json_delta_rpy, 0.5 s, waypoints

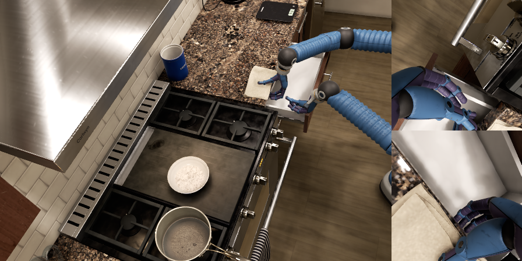R 829 -597 885, 67 -38 -64, -46 46 -76, 85, tips 15 -9 141, 23 90 142, 6 92 142, -11 92 138. L 802 -414 953, 47 -82 -32, 23 -23 95, 31, tips 15 -19 144, 23 -64 142, 6 -64 142, -11 -65 137. Camera 1418 565 2310, -9 -61 -79, -92 36 -17

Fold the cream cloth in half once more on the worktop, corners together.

{"right": {"position": {"x": 6.1, "y": -6.5, "z": -4.0}, "rotation": {"roll": 0.3, "pitch": 0.2, "yaw": 0.0}, "grip": 0.60, "thumb": {"thumb_x": 2.5, "thumb_y": 6.5, "thumb_z": 1.4}, "index": {"index_x": 0.0, "index_y": 0.9, "index_z": 0.0}, "middle": {"middle_x": 0.0, "middle_y": -0.2, "middle_z": 0.6}, "ring": {"ring_x": 0.0, "ring_y": 0.5, "ring_z": 0.0}}, "left": {"position": {"x": 1.3, "y": -0.5, "z": -1.1}, "thumb": {"thumb_x": 0.1, "thumb_y": 0.2, "thumb_z": 0.0}, "index": {"index_x": 0.0, "index_y": -0.4, "index_z": 0.0}, "middle": {"middle_x": 0.0, "middle_y": -0.1, "middle_z": 0.0}, "ring": {"ring_x": 0.0, "ring_y": -0.1, "ring_z": 0.0}}}
